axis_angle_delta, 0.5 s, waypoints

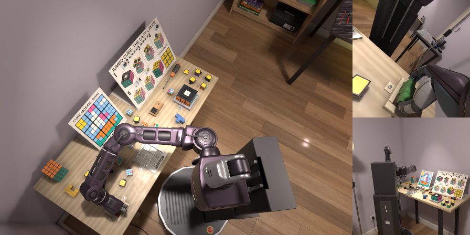R 445 5 51, -1 0 -100, -80 60 1, 53, tips 13 6 105, 20 72 105, 5 72 105, -8 36 47, -18 35 43. Base. Camera 283 111 1239, -12 -39 -91, -99 11 8

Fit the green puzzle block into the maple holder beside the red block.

position: -0.1 0.0 -0.8; rotation: -0.21 -0.90 0.38 0.1; gripper: 4.9; thumb: 0.0 -0.1 0.0; index: 0.0 0.1 0.0; middle: 0.0 0.1 0.0; ring: 0.0 0.0 0.0; little: 0.0 0.0 0.1
base: 0.0 0.0 0.0
